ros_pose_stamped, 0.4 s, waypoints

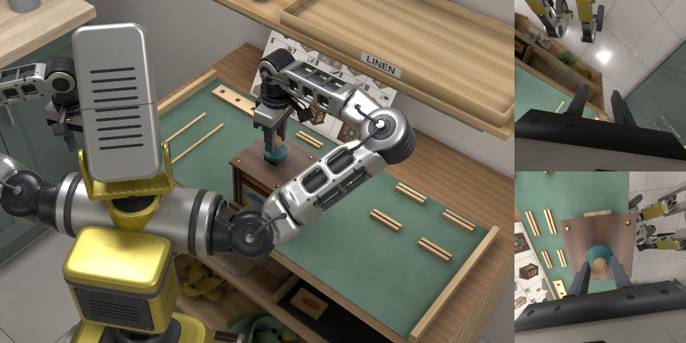R 361 -209 228, 0 0 -100, -92 38 0, 37. L 277 222 211, 0 0 -100, 10 100 0, 42. Base. Camera -671 -367 1235, 67 13 -73, 19 -98 0
right_pose: {position: {x: 0.3609, y: -0.2093, z: 0.2283}, orientation: {x: -0.556, y: 0.831, z: 0.001, w: 0.000}}
right_gripper: {position: 0.0367}
left_pose: {position: {x: 0.2771, y: 0.2223, z: 0.2106}, orientation: {x: -0.048, y: -0.999, z: 0.000, w: 0.002}}
left_gripper: {position: 0.0416}
base: {forward: 0.0000, left: 0.0000, turn_left: 0.000}

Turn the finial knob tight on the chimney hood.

right_pose: {position: {x: 0.3610, y: -0.2093, z: 0.2286}, orientation: {x: -0.640, y: 0.768, z: 0.001, w: 0.000}}
right_gripper: {position: 0.0366}
left_pose: {position: {x: 0.2772, y: 0.2222, z: 0.2107}, orientation: {x: -0.048, y: -0.999, z: 0.000, w: 0.002}}
